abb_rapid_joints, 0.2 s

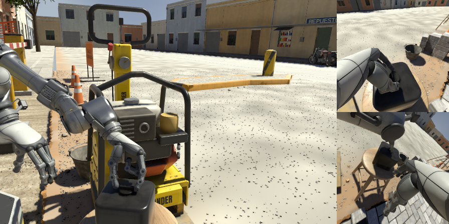R joints 77 43 -75 97 -130 73 -104, 654 -65 686, 0 0 -100, 100 0 0, 104, tips 9 -10 133, 25 112 135, 7 113 135, -11 113 131. L joints 63 13 -45 50 30 -48 76, 894 10 667, 16 -51 -85, -95 -31 0, 26, tips 14 -22 134, 17 -80 135, 7 -48 68, -11 -47 60. Torso joints 487. Camera 1203 -503 1032, -34 90 -26, 93 36 3
T_ROB_R: MoveAbsJ [77.0,43.3,-74.6,96.7,-130.2,72.9,-104.5], vmax, fine, tool0;
T_ROB_R: g_MoveTo 103.7;
T_ROB_R: Set_thumb [8.8,-9.9,133.1];
T_ROB_R: Set_index [24.9,112.2,134.9];
T_ROB_R: Set_middle [6.5,112.7,135.3];
T_ROB_R: Set_ring [-11.4,113.1,131.3];
T_ROB_L: MoveAbsJ [62.7,12.9,-45.2,50.1,30.3,-47.6,76.0], vmax, fine, tool0;
T_ROB_L: g_MoveTo 25.5;
T_ROB_L: Set_thumb [13.9,-22.2,134.0];
T_ROB_L: Set_index [16.7,-79.6,135.4];
T_ROB_L: Set_middle [7.0,-48.3,68.0];
T_ROB_L: Set_ring [-10.8,-46.9,60.4];
Set_torso [487.1];

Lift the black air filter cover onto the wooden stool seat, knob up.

T_ROB_L: MoveAbsJ [62.6,15.0,-43.8,56.0,30.2,-52.4,76.6], vmax, fine, tool0;
T_ROB_L: g_MoveTo 29.1;
T_ROB_L: Set_thumb [13.9,-18.2,134.0];
T_ROB_L: Set_index [16.7,-83.6,135.4];
T_ROB_L: Set_middle [7.0,-47.3,74.0];
T_ROB_L: Set_ring [-10.8,-44.9,65.4];
